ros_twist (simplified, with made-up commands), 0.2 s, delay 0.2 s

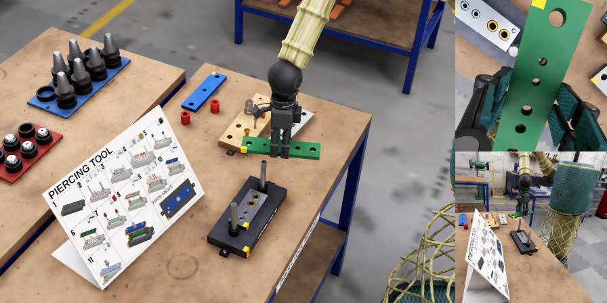R 645 -39 187, -1 0 -100, -5 -100 1, 56. Base. Camera 651 1275 1387, 8 -73 -68, -99 -10 0

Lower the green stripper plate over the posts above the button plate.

twist: {linear: {x: 0.069, y: 0.101, z: 0.033}, angular: {x: 0.01, y: 0.00, z: 1.11}}
gripper: {position: 0.046}
cmd_vel: {linear: {x: 0.000, y: 0.000}, angular: {z: 0.00}}
